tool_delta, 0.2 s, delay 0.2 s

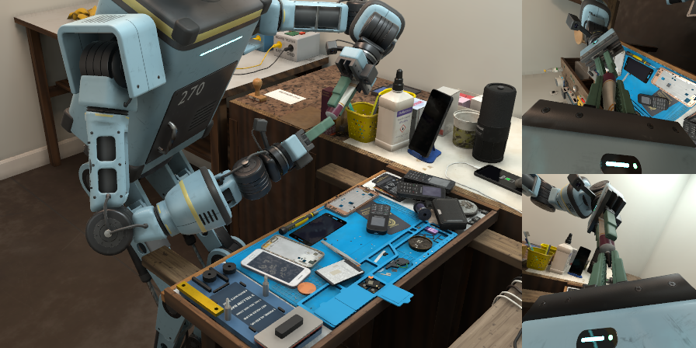R 143 546 1252, 78 -37 50, 23 -58 -78, 11. L 167 516 1283, -50 63 -60, 44 77 46, 22. Base. Camera 1535, 0 47 88, 100 0 0

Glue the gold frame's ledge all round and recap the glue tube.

R501500502500501500498 L500500497501500465498
